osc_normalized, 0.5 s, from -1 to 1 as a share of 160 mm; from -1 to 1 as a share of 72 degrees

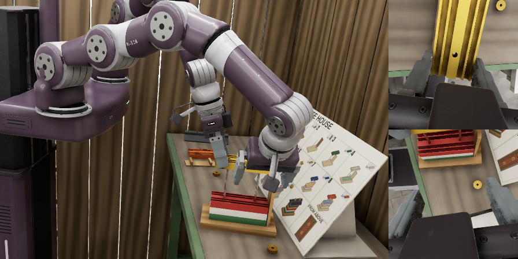R 543 -286 202, -6 58 -81, 99 11 0, 94. L 457 -143 183, 34 1 -94, 1 -100 0, 57. Base. Camera 440 -1078 555, -6 95 -31, 99 10 9

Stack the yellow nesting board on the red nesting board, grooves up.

[0.000, 0.000, 0.000, 0.000, 0.000, 0.000, -1.00, 0.005, 0.000, -0.400, 0.000, 0.000, 0.000, -0.01, 0.000, 0.000, 0.000]
